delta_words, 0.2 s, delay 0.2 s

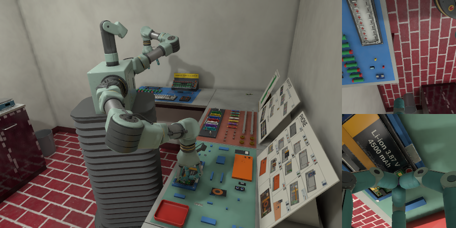R 37 619 689, 0 100 0, 14 0 -99, 4, tips 0 -10 133, 8 5 133, -10 5 133. L -191 327 1655, 0 100 0, 4 0 -100, 142, tips 0 82 147, 71 -41 147, -71 -41 147. Base. Camera 1450, -3 42 91, 100 6 0

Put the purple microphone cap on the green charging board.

R right 1 down 5 tipaway 0 close 4t500502499i498498498m502499498 L right 0 B500500500
